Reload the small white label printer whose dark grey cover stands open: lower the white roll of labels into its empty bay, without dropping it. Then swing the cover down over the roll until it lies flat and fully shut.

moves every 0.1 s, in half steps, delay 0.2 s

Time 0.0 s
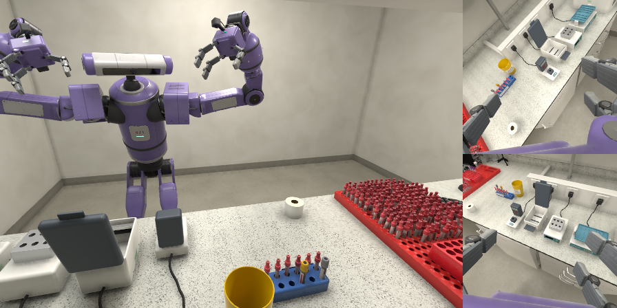C521 R354510435551561440416522451128e260529468 L488502452470567433414511550128e527530537

hold
L501500498
L507502497
L517506491499500497500
L528512484
L537516478500502496500e503512488
L547522472501504494500e503512483
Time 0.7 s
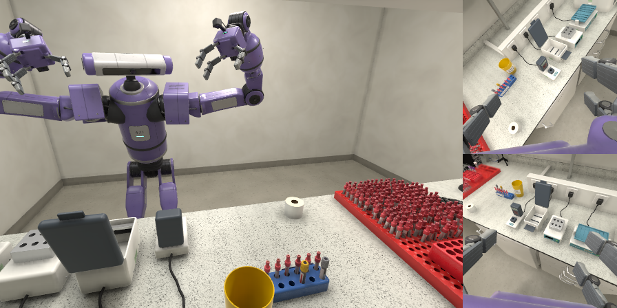C521 R354510435551561440416522451128e260529468 L490503452470568433414512550128e527531537

L555530466502502492500e504518486
L562540462502502492500e504520486
L569548459503504490500e504522481
L575556456505506487500e503522479
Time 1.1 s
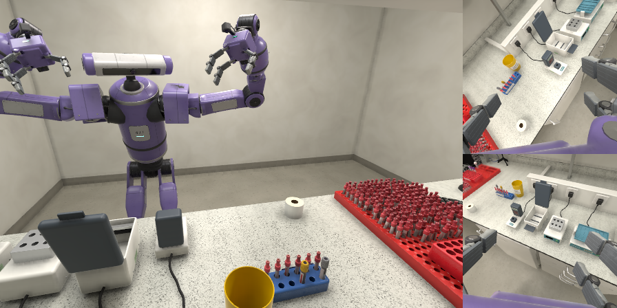C521 R354510435551561440416522451128e260529468 L500508446472570434416515552128e528533535

L578566456506506485500e503520476
L578578456509508485500e503526472
L575586456510510483500e503524467
Re501500498 L572592457513512482500e502522466
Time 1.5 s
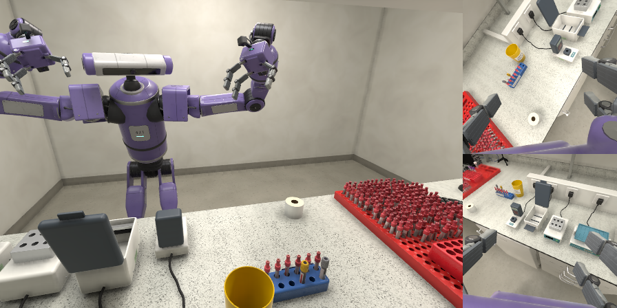C521 R354511435551561440416522451128e260529468 L516520436475574438420520556128e529538530

L570602460516514481500e500520465
L565604465517516480500e499518462
L560606470520518479500e498520457
L554604476521520480500e496518456
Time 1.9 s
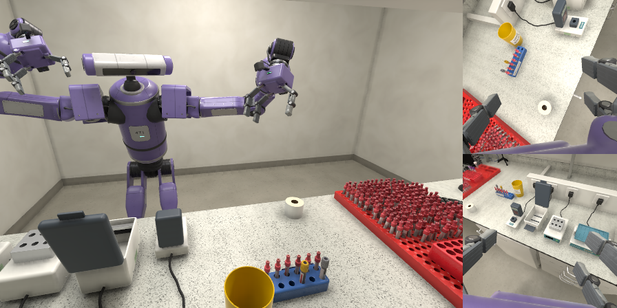C521 R354510435551561440416522451128e260529468 L532540427479583448429523567128e529542523

L549600480521522480500
L545594487521524480500
L539586493521524480500
L535576495522522483500
